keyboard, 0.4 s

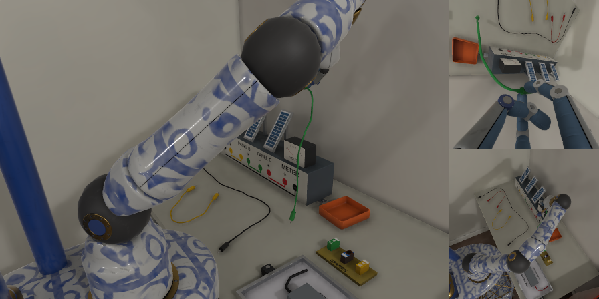R 187 190 816, -19 82 54, -26 -57 78, 18, tips 0 28 99, 11 3 143, -11 2 143. Base. Camera 579, -3 40 92, 100 7 0

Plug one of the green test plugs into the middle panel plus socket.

> a71 r1 w51 e15 j1 x15
